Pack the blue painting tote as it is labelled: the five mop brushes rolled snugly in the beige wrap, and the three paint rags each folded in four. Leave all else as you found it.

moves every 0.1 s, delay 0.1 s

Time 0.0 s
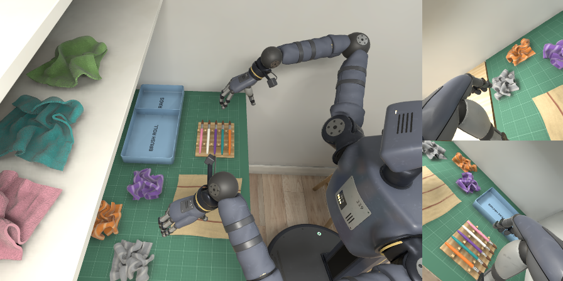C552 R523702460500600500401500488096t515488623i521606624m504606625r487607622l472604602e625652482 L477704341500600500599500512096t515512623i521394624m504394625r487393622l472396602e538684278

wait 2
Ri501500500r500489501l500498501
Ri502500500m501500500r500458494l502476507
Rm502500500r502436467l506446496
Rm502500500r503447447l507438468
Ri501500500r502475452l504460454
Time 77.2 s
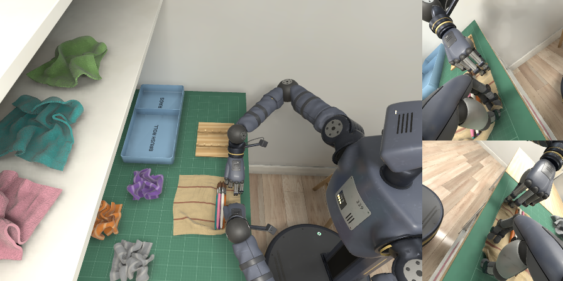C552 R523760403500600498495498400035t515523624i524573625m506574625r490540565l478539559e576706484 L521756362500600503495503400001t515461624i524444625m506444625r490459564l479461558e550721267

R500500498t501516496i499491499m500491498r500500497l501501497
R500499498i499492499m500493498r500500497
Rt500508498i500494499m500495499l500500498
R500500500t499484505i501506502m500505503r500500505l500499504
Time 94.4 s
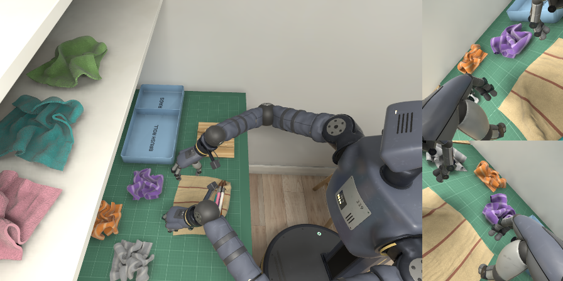C552 R474745407500600500402500481054t515513624i524582625m506581625r490540566l479539560e554721464 L470745357501600500595499467051t515486624i524420625m507420625r490459566l479461559e540707282

R492519504t500501500i500498500m500499500r500501500l499500500 L495517508
R494521502t500504500m500497500r500500499l500500499 L496519507
R495521501t500499500m500499500r500500501l500500501 L497519507
R497514500 L498512504
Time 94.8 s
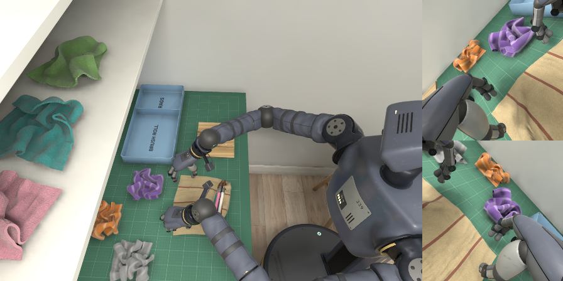C552 R470753408501600500402501481050t515515624i524581625m506581625r490540565l478539559e554723463 L468753360501600500596499471051t515487624i524420625m507420625r490459566l479461559e540709288

L499504501
hold
hold
R500500500
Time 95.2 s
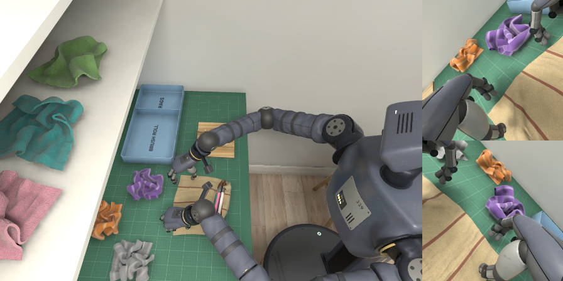C552 R470756408501600500402501481052t515514624i524580625m506581625r490540566l478539560e555724463 L467755361501600500596499471051t515487624i524420625m507420625r490459566l479461559e540710290

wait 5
R498502500 L499503500
R497505500 L498507500
R497506500 L498508501
R498507500 L498507501
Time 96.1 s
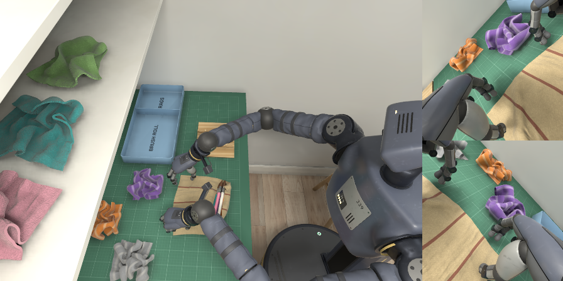C552 R469757408501600500402501481052t515514624i524580625m506581625r490540566l478539560e554725462 L467757361501600500596499471051t515487624i524420625m507420625r490459566l479461559e540711290

R499506500 L499506500
R500505500 L500505500
L500503500
hold
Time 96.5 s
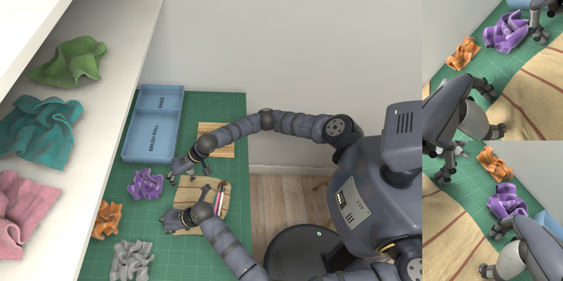C552 R468759408501600500402501481052t515514624i524580625m506581625r490540566l478539560e555726462 L466759361501600500596499471051t515487624i524420625m507420625r490459566l479461559e540712291

hold
hold
R501500500t500502500i500499500m500499500r500500499l500500499 L501500499t501497500i500501500m500501500
R502500500t500504500i500498500m500498500r500500497l501500498 L502500499t501495500i500502500m500502500r500500498l500500499
R503500500t500501500i500499500m500499500r500500499l501500500 L502500499t500499500i500501500m500501500r500501500l500500501
